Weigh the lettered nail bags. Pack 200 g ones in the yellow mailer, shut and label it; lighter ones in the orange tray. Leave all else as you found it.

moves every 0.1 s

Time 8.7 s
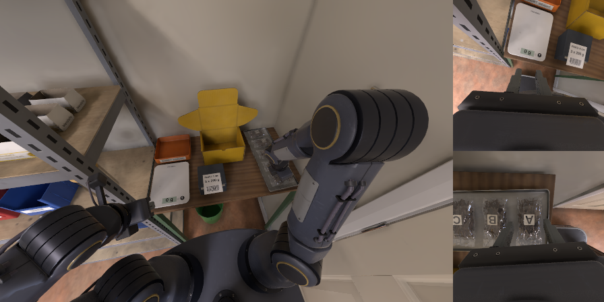C550 R566653340535593512530501404060e546532289 L442612290497587549595488529028e400561197 E489550

R506518501
R505515501
R504509501
hold
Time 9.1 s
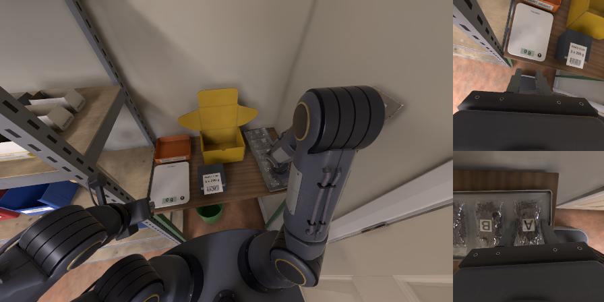C550 R568659340535593512530501404041e542535297 L442612290497587549595488529028e400561197 E489550

hold
R500500500500500501490
R500500500500500501490
hold
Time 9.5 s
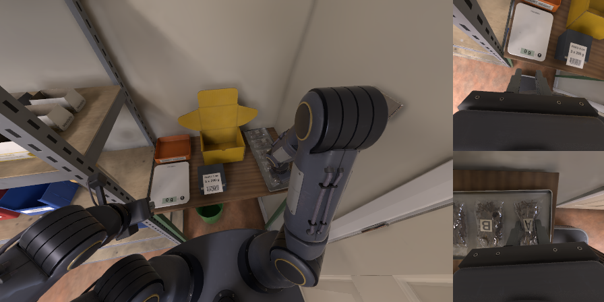C550 R568659340534593512529501404026e542535297 L442612290497587549595488529028e400561197 E489550

hold
hold
hold
hold
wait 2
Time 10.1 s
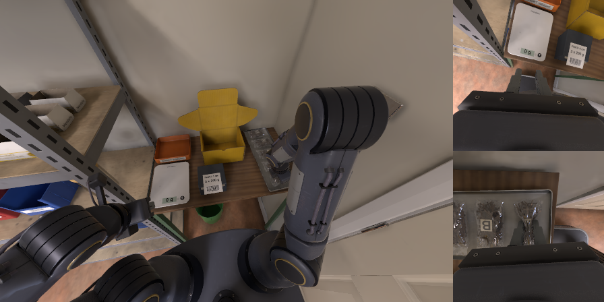C550 R568659340534593512530501404017e542535296 L442612290497587549595488529028e400561197 E489550

R497490500500496500500
R492480499501492500500
R483474497501488500500
R474474496501484499500
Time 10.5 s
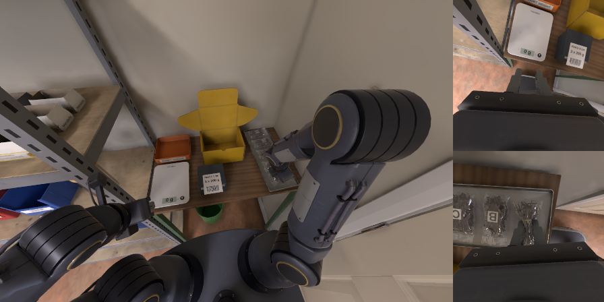C550 R564652340532593516539502408016e547532287 L442612290497587549595488529028e400561197 E489550

R467476497501482499500
R464479497501481500500
R464482496501481500500
R464484496501481499500
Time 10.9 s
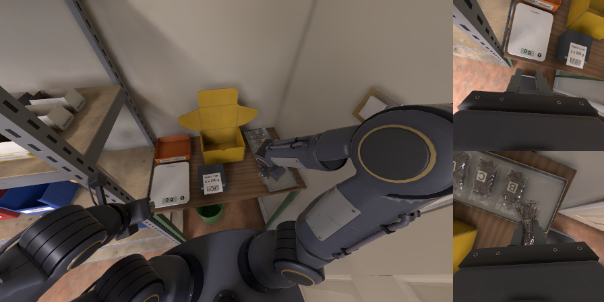C550 R549643339527593526563503423016e555530277 L442612290497587549595488529028e400561197 E489550

R463484496500482499500
R461484497500481500500
R461485497501481501500
R462487496501481500500
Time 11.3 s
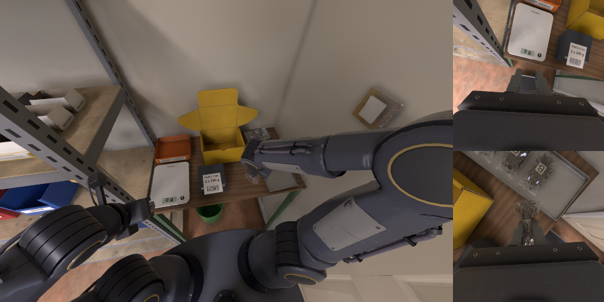C550 R533636337520592534582503443016e558530273 L442612290497587549595488529028e400561197 E489550

R462489497501482500500
R461490497501482500500
R459491497501481500500
R459492497501481500500
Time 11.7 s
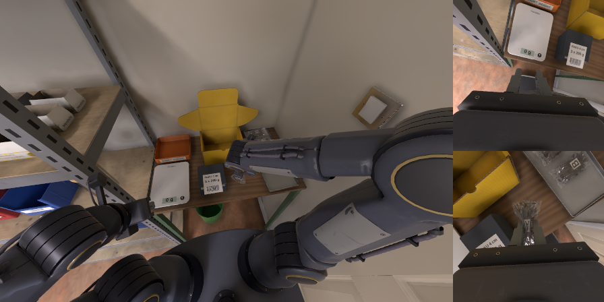C550 R516632336510592539595503468016e555529273 L442612290497587549595488529028e400561197 E489550

R459493498501481500500
R459495498500481500500
R460497499500482500500
R458498499501481501500
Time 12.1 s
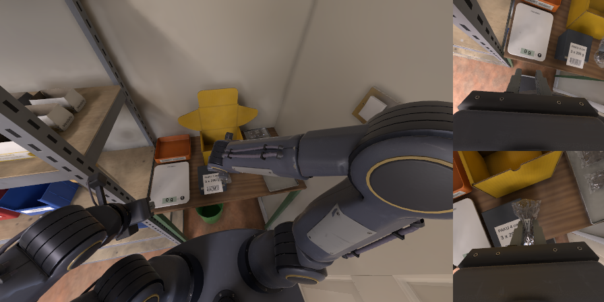C550 R498630335500591541600503495016e548529274 L442612290497587549595488529028e400561197 E489550

R458499498501481501500
R460500498501481500500
R460501499501481500500
R459502499501481500500
